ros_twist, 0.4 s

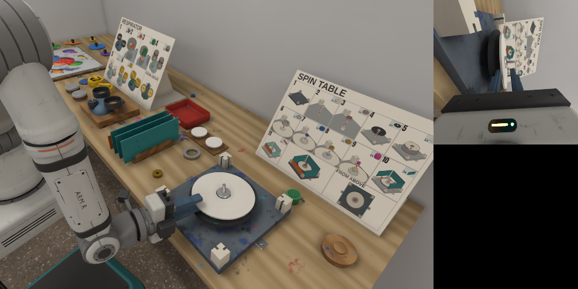R 277 -444 926, 93 -34 -14, 13 -5 99, 20. Base. Camera -61 -725 1443, 66 44 -61, 58 -81 4

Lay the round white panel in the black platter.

twist: {linear: {x: -0.079, y: 0.031, z: 0.044}, angular: {x: 0.03, y: 0.07, z: -0.07}}
gripper: {position: 0.063}
cmd_vel: {linear: {x: 0.000, y: 0.000}, angular: {z: 0.000}}
